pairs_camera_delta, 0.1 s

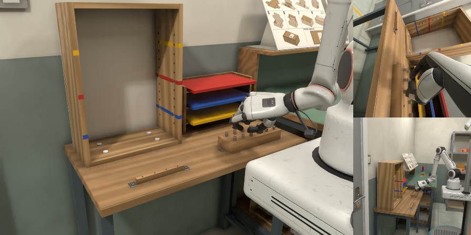R 244 44 1065, -20 49 85, -97 -21 -11, 3, tips 25 49 155, 26 84 157, 9 61 105, -14 57 94, -30 55 85. Base. Camera 480, 0 -94 -35

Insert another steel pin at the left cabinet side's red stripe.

position x=+0 y=+3 z=+2 rotation rx=-0.2 ry=+0.2 rz=-0.1 grip=+1 index index_x=+0 index_y=+0 index_z=+0 middle middle_x=+0 middle_y=+0 middle_z=+0 ring ring_x=+0 ring_y=+0 ring_z=+0 little little_x=+0 little_y=+0 little_z=+0 | base forward=+0 left=+0 turn_left=+0.0
